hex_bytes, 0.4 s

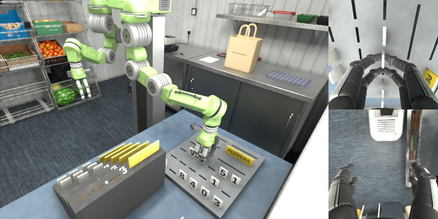R -463 515 1014, 0 100 0, 63 0 -78, 126, tips 18 -74 147, 18 74 147, -18 74 147, -18 -74 147. L 199 615 622, 0 100 0, 71 0 71, 0, tips 18 7 146, 18 -9 146, -18 -5 146, -18 5 145. Base. Camera 678, 2 52 85, 100 -4 0

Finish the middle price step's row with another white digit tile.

8008008008008008000008008008008008008008008008008008008007FE801753800800800FFF800800800800800800800800800800800800800800800
